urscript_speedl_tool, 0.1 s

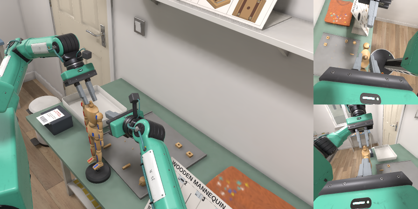R -127 612 757, -64 28 71, 74 0 67, 0. L -209 617 844, 41 80 -44, -74 1 -68, 23. Base. Camera 1795, 3 60 80, 100 -5 0

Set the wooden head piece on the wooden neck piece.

speedl(in_tool([0.000, 0.000, 0.000, 0.00, 0.00, 0.00]), a=5) # right
rq_move(255) # right
speedl(in_tool([0.003, 0.001, -0.048, 0.00, 0.00, 0.00]), a=5) # left
rq_move(202) # left
set_base([0.000, 0.000, 0.00])
